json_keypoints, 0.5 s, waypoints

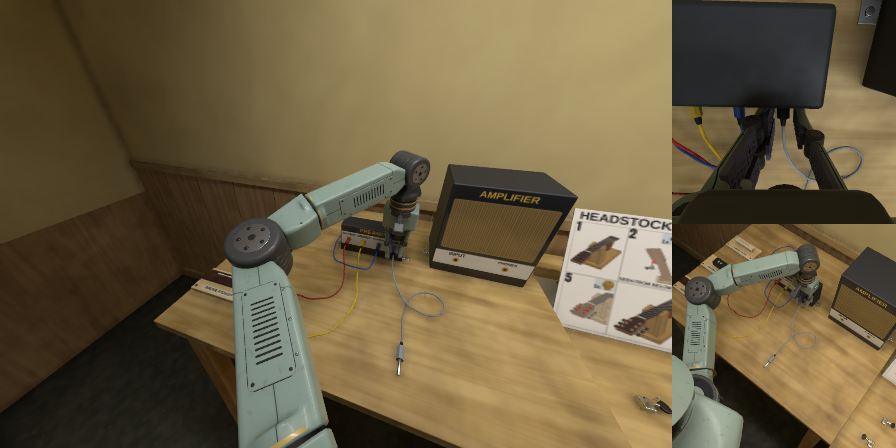R 770 -127 63, 7 -2 -100, -25 -97 0, 21. Base. Camera 246 6 464, 85 6 -52, 7 -100 0
{"arm": {"points": [761.6, -125.0, 182.2, 775.0, -107.2, 62.5, 764.9, -146.9, 62.5]}, "base": [0.0, 0.0, 0.000]}

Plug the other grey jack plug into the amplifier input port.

{"arm": {"points": [728.1, -124.8, 213.8, 736.4, -100.3, 94.2, 739.2, -148.1, 94.2]}, "base": [0.1, 0.0, 0.000]}
